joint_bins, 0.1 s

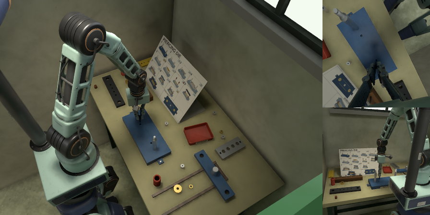R joints -24 22 0 133 0 25 -51, 345 141 108, 0 0 -100, -97 26 0, 7. Torso joints 413. Base. Camera 91 -506 1099, 30 52 -80, 88 -48 2

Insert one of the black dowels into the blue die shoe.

128 129 128 128 128 127 128 0 128 128 128 128
